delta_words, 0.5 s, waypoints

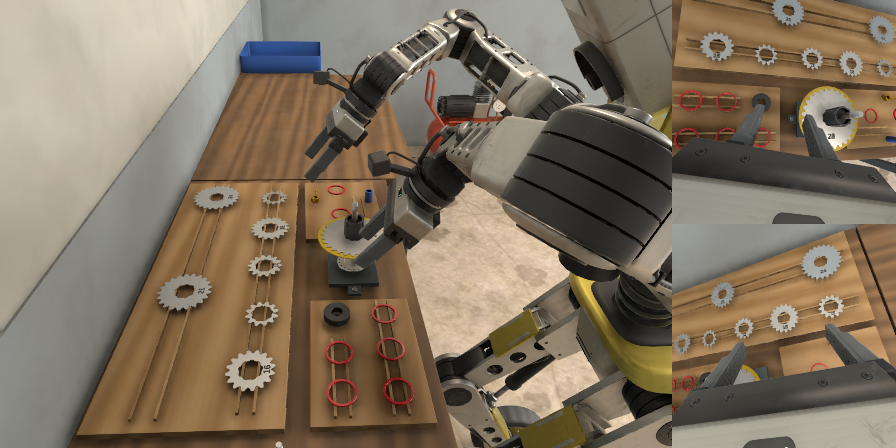R -41 395 784, -62 78 -11, -5 10 99, 110. L 52 414 548, -57 81 14, 14 -7 99, 55. Base. Camera 554, 1 57 82, 100 -1 0

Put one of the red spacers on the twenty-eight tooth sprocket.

R left 131 down 39 away 56 tipaway 3 tipright 1 L right 9 down 14 near 5 tipnear 9 cw 21 tipright 8 B500500500
